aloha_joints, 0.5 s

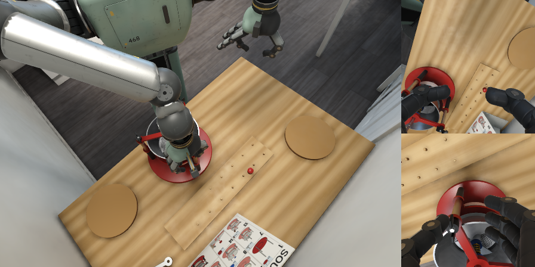R joints 130 7 -129 99 -51 34 -94, 519 -31 214, 0 0 -100, 7 -100 0, 45, tips 0 -33 145, 23 29 147, 0 29 146, -23 29 147. L joints 159 54 -121 136 -83 46 29, 344 262 352, 0 0 -100, 71 70 0, 40, tips 0 29 129, 23 -102 129, 0 -28 130, -23 -102 129. Torso joints 779. Base. Camera 766 -39 873, -42 10 -90, 37 93 -7
[2.773, 0.936, -2.106, 2.375, -1.457, 0.795, 0.503, 0.32, 0.000, 0.029, 0.129, 0.023, -0.102, 0.129, 0.000, -0.028, 0.130, -0.023, -0.102, 0.129, 2.267, 0.120, -2.254, 1.735, -0.886, 0.594, -1.633, 0.35, 0.000, -0.033, 0.145, 0.023, 0.029, 0.147, 0.000, 0.029, 0.146, -0.023, 0.029, 0.147, 0.779, 0.000, 0.000, 0.000]

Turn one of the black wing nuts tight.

[2.778, 0.939, -2.105, 2.377, -1.461, 0.799, 0.501, 0.32, 0.000, 0.029, 0.128, 0.023, -0.102, 0.130, 0.000, -0.029, 0.131, -0.023, -0.103, 0.130, 2.285, 0.205, -2.237, 1.845, -0.906, 0.543, -1.828, 0.33, 0.000, -0.031, 0.145, 0.023, 0.029, 0.147, 0.000, 0.029, 0.147, -0.023, 0.029, 0.146, 0.778, 0.000, 0.000, 0.000]
